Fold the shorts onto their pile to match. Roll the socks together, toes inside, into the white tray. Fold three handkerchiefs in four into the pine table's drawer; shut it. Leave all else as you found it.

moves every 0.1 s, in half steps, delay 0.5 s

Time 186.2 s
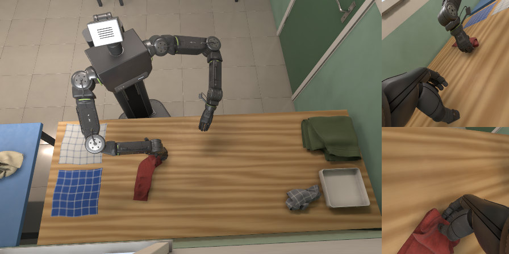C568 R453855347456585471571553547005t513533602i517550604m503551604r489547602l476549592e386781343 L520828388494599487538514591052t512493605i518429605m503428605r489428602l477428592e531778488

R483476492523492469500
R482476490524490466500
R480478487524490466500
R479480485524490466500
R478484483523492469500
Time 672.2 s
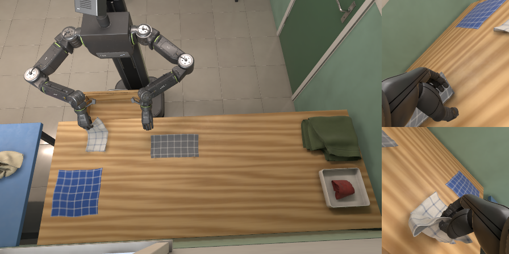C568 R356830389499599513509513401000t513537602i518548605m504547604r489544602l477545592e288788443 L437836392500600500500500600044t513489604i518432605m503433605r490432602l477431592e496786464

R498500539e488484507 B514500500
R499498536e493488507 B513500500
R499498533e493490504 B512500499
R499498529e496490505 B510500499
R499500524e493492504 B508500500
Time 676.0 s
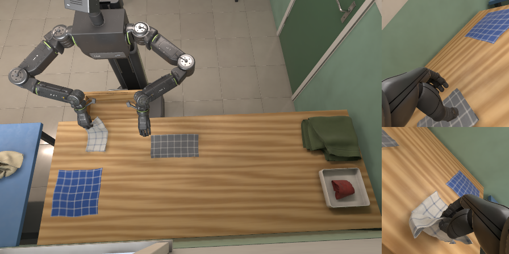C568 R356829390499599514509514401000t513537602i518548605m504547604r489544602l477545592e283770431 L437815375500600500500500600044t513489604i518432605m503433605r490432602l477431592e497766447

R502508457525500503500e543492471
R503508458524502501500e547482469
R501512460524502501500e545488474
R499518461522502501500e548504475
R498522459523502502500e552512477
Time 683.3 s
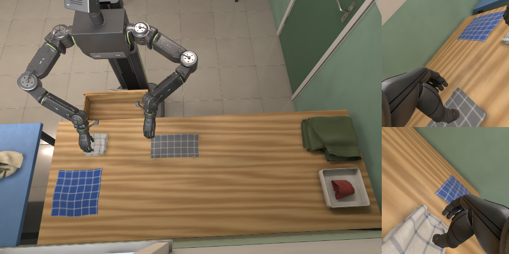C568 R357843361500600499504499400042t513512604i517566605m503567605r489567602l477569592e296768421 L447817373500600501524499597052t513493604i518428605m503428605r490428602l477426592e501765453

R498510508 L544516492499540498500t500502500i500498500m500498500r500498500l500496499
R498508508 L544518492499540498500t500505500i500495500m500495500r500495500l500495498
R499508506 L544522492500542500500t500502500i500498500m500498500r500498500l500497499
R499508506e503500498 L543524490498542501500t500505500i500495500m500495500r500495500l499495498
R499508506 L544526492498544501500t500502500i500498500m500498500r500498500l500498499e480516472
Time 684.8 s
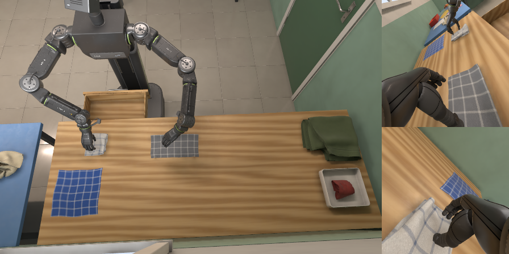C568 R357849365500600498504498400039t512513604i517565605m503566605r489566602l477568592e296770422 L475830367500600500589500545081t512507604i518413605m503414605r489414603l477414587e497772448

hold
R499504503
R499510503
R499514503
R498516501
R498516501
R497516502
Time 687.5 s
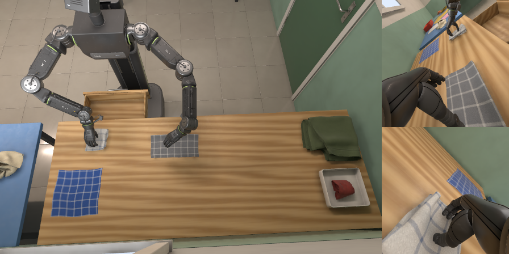C568 R357855374500600498504498400039t512514605i517566605m503565605r489566602l477568592e295775423 L477832366500600500593500538081t512510603i518411604m503410605r489409602l477415587e493774445

R497502549t500497499e491504508
R498502546e491504508
R498502543e494504506
R497502542m500501500e493504507
R498500539
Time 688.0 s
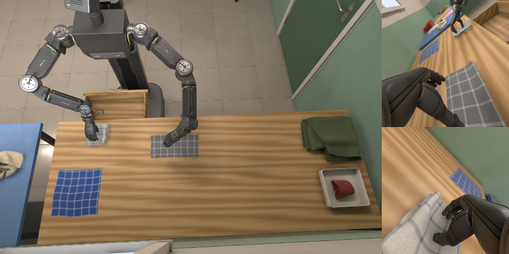C568 R357855384500600498504498400038t512514605i517566605m503565605r489566602l477568592e291776426 L477832366500600500593500538081t512510603i518411604m503410605r489409602l477415587e493774445

R498500534t501499500
R497500530
R498500527
R498500523t500500501
hold
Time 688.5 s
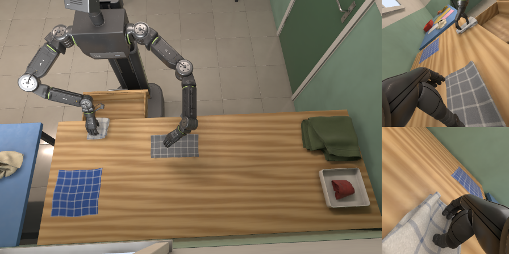C568 R356855393500600498504498400040t512512604i517566605m503566605r489566602l477568592e289777428 L477832366500600500593500538081t512510603i518411604m503410605r489409602l477415587e493774445

Rm500499500
hold
R499502503
hold
hold
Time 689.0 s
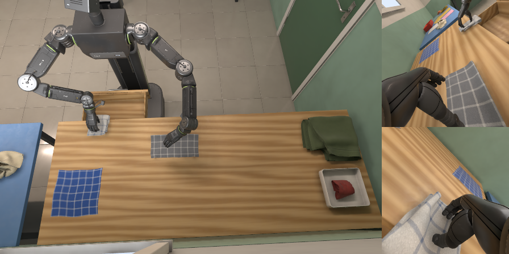C568 R356855398500600498504498400041t513512604i517566605m503566605r489566602l477568592e287778429 L477832366500600500593500538081t512510603i518411604m503410605r489409602l477415587e493774445

R499494503497500499500t499498500i500501500m500501501
R499486503t499497500i500502500m500502501r500501500l500501500
R499478503494500499500m500502500
R498470504493498500500t500498500i500502500m500502500r500503500l500503500
R497468507488498500500
R498466513483494499500t500498500i500502500m500502500r500503500l500503500e489490505
R497464533476490499500t500497500i500503500m500503500r500503500l501502500e481498514
R497462551470486497500e474506523
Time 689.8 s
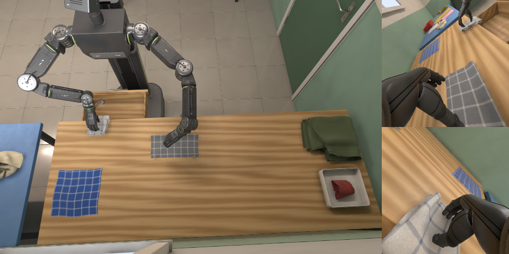C568 R356853399500600497504497400043t512511605i518567605m503567606r489567602l476569592e286778430 L477832366500600500593500538081t512510603i518411604m503410605r489409602l477415587e493774445

R497472560467486497500t500497500i500503500m500503500r500503500l501502500e468532539
R505482561471486495500l500502500e461574571
R500494557472490496500t500497500i500503500m500503500r501503500e455610610
R492506559469494496500l500502500e460608621
R485516563465498496500t500497500i500503500m500503500r500503500l500502499e471590617
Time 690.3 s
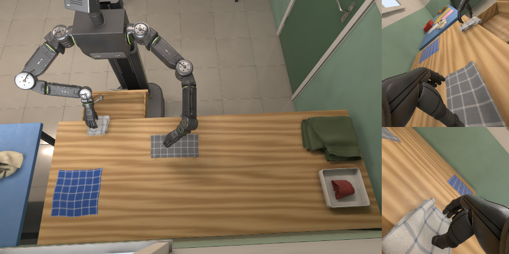C568 R356847401501599486508486401048t512509605i518570605m503570606r489571602l477572592e284776431 L477832366500600500593500538081t512510603i518411604m503410605r489409602l477415587e493774445

R488524568464498494500e484568597
R494526567466496495500t500497500i500503500m500503500r500502500l500504499e492556582
R497526560471496495500e496544570
R499522548477496498500i500501500r500501500e498534558
R498514532
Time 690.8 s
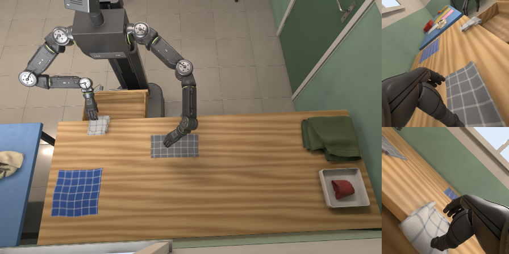C568 R356844413506594465515465408055t512505605i518574605m503574606r490574602l477575592e276791447 L477832366500600500593500538081t512510603i518411604m503410605r489409602l477415587e493774445

hold
R499502506497500499500
hold
hold
R498502501
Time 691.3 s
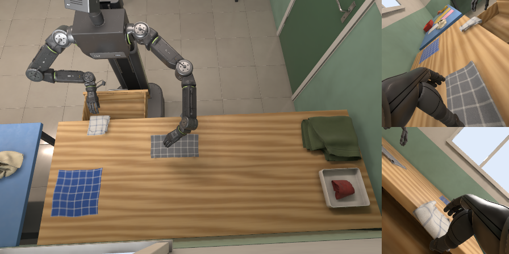C568 R355849425510583446515445418061t512502605i518576605m503577606r489577602l477577591e274804465 L477832366500600500593500538081t512510603i518411604m503410605r489409602l477415587e493774444

R500508496497500499500
R502518487494502499500e509512506
R504528479492502498500e513522513
R506534475492502498500e517528520
R505536474490502499500e518530522
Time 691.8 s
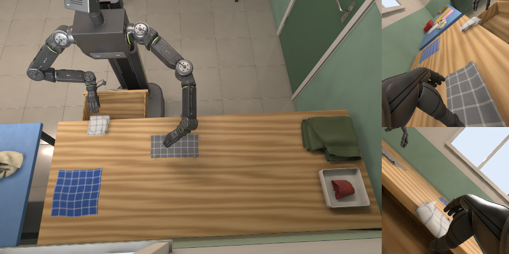C568 R355849425510583445515444419062t512502605i518576605m503577606r489577602l477577591e274804466 L477832366500600500593500538081t512510603i518411604m503410605r489409602l477415587e493774444

R502534473489502497500e519528523
R501530471489504497500e521530522
R499526472490508499500e524530523
R499522472490508499500e525528518
R499516472492508498500e522524512
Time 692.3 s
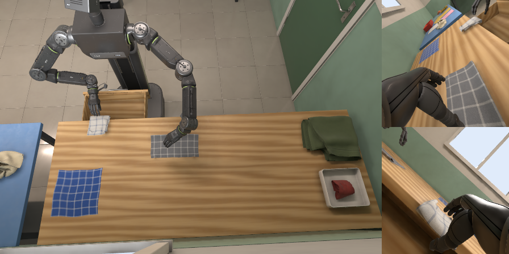C568 R355854421510580441514440421062t512502605i518576605m503577606r489577602l477577591e276807468 L477832366500600500593500538081t512510603i518411604m503410606r489409602l477415587e493774444

R501508471494506499500e516516507
R500500469e511512503
R501492471e508506502
R499490475t500501500i500499500m500499500l499500500e504504502
R498488482t500502500i500498500
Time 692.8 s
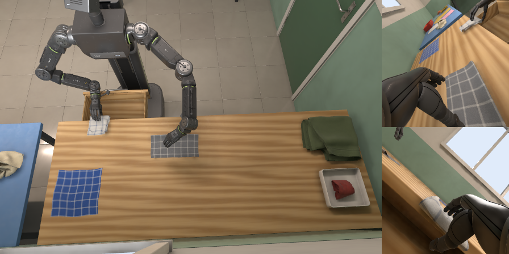C568 R356860414508575434509434426062t512502605i518576605m503577606r489577602l477577591e281814473 L477832366500600500593500538081t512510603i518411604m503410606r489409602l477415587e493774444

R499486491t500500499m500498500r500498500
R498482497t500501500m500499500r500495500l500497500
R498476501t501506500i500496500m500497499r500493500l500496500
R499474503t500501500i500499500m500500499r500498500l500499500
R499472506t500506500i500497500m500499500r500497500l500499499
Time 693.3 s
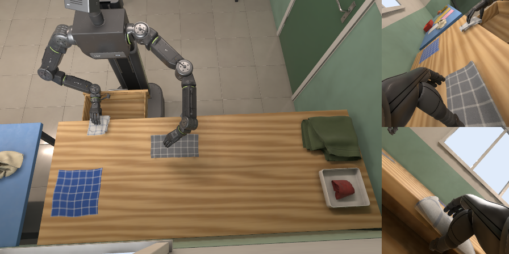C568 R356860408507574434508433426060t512503605i518576605m503576606r489577602l477576591e282816474 L477832366500600500593500538081t512510603i518411604m503410606r489409602l477415587e493774444

R500476504t500500499i500499500m500498500r500501500l499504499
R499480503t500504500i500497500m500498500r500496500l499500499
R499486503t500499500i500501500r500502500l500501500
Ri500501500l500504499
Ri500501500r500503500
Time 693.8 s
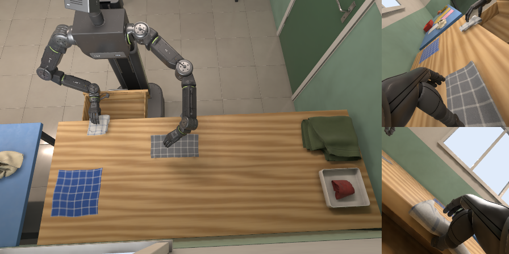C568 R356856407507574434508433426055t513506605i518573605m503574605r489571602l478570593e281815474 L477832366500600500593500538081t512510603i518411604m503410605r489409602l477415587e493774444

hold
hold
Rt500502500i500499500r500495500l500496500
Rt500507500i500497500m500498500l500494500
Rt500502500i500499500m500499500r500497500l500497500
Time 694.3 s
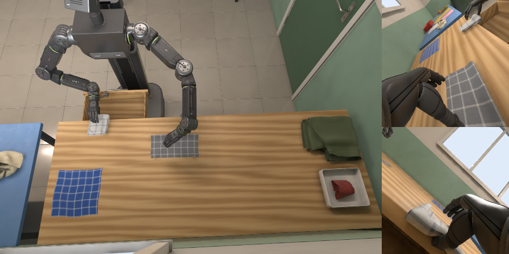C568 R356852408507574434508433426052t513507605i518572605m503572605r489572602l477572593e280814474 L477832366500600500593500538081t512510603i518411604m503410605r489409602l477415587e493774444

Rt500507500i500496500m500497500r500497500l499498499
R499500503t500501500i500498500r500499500l500501500
Rt500502500i500499500m500499500r500497500l500498500
R499500506t500506499i500496500m500498500r500497500l500497500
Rt500501500m500495500r500498500l500498500
R499498506t500503500i500495500r500497500l500497500
R499500506i500496500m500495500
R499500506t500503500i500495500m500495500r500496500l500496500
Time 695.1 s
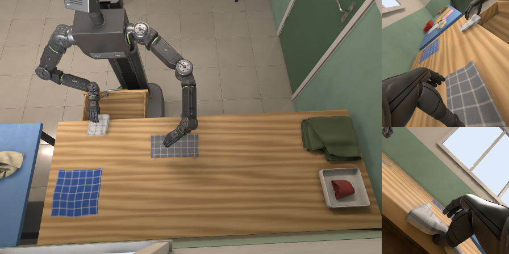C568 R356852408507574434508433426043t513513605i518568605m503570605r489567602l477569592e280814474 L477832366500600500593500538081t512510603i518411604m503410605r489409602l477415587e493774444

R497500507t500503500m500495500
R497500507t500504500i500495500m500495500r500495500l500497500
R499500506t500501500i500499500m500500501r500495500l500495500
R499500506t500506499i500496499m500499500r500494500l500494500
R500502507t500501500i500497500m500498500r500498500l500499500
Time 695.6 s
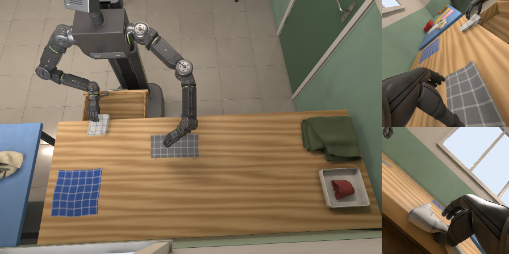C568 R356852409508574433508433426035t513516604i517563605m503564605r489563602l477565592e280814474 L477832366500600500593500538081t512510603i518411604m503410606r489409602l477415587e493774444

Rt500504500i500495500m500494500r500496500l500496500
R498504508t500503500m500495500r500498500
Rt500504500i500495500m500495500r500495500l500495500
R498504508t500504500m500495500r500497500l500496500e502504511
R499504506t500504500i500495500m500495500r500495500l500495500
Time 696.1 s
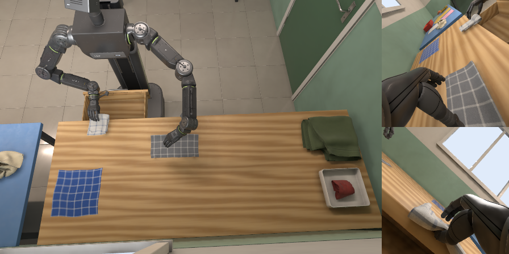C568 R356853410507574434508433426025t513521604i517558605m503560605r489556602l477558592e280814475 L477832366500600500593500538081t512510603i518411604m503410606r489409602l477415587e493774444

R500504507t500504500m500495500
R499504506t500504500i500495500m500494500r500495500l500494500
R499504506t500504500i500495500m500494500r500495500l500494500
Rt500504500i500495500m500494500r500495500l500494500
Rt500504500i500494499m500494499r500494500l501494500
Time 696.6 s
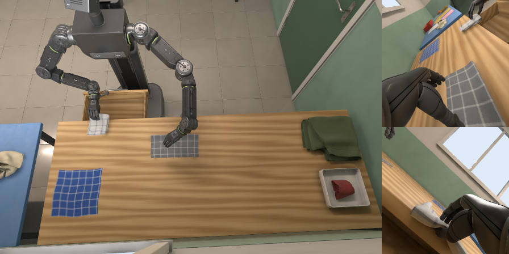C568 R356854411507574434508433426014t513525604i517551605m503552606r489551602l477553592e280814476 L477832366500600500593500538081t512510603i518411604m503410605r489409602l477415587e493774444

Rt500505500i500494499m500494500r500494500l501494499
Rt500506500i500494499m500494500r500495500
Rt500504499i500494498m500495499
Rt500510497l500499500
Rt501517495i499491497m501494497
